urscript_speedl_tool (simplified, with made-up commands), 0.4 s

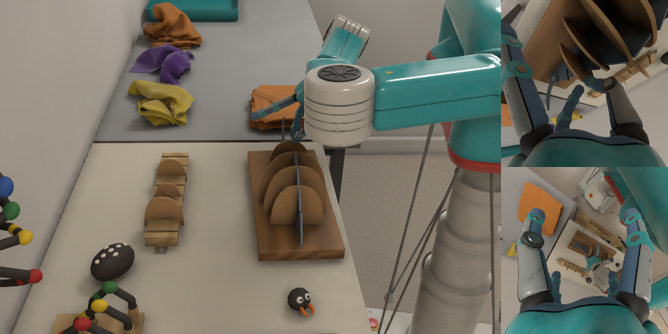R 293 242 1147, 0 100 0, -18 0 -98, 126, tips 0 -73 123, 72 0 123, 0 72 123, -72 0 123. L 94 543 967, -38 93 -2, 6 1 -100, 5, tips 0 9 123, 96 0 109, 0 -10 123, -94 0 110. Camera 682, 0 54 84, 100 -1 0

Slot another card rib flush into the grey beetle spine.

right: speedl(in_tool([0.000, 0.000, 0.000, 0.00, 0.00, 0.00]), a=5)
right: rq_move(0)
right: set_thumb([0.000, 0.000, 0.000])
right: set_index([0.000, 0.000, 0.000])
right: set_middle([0.000, 0.000, 0.000])
right: set_ring([0.000, 0.000, 0.000])
left: speedl(in_tool([0.019, -0.001, 0.014, 0.00, 0.00, 0.00]), a=5)
left: rq_move(255)
left: set_thumb([0.000, -0.012, 0.000])
left: set_index([0.000, 0.000, 0.000])
left: set_middle([0.000, 0.017, 0.001])
left: set_ring([0.000, 0.000, 0.000])
